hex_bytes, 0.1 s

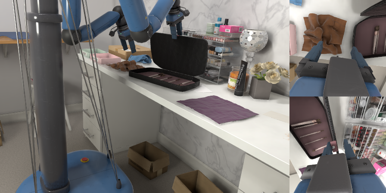R 184 129 1445, 24 93 28, 62 -37 70, 40. L -80 243 1577, 29 94 18, 52 0 -85, 94. Base. Camera 1126, 2 32 95, 100 -6 0

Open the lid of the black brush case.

8008698148477F87FE927800800800800800800000800800800
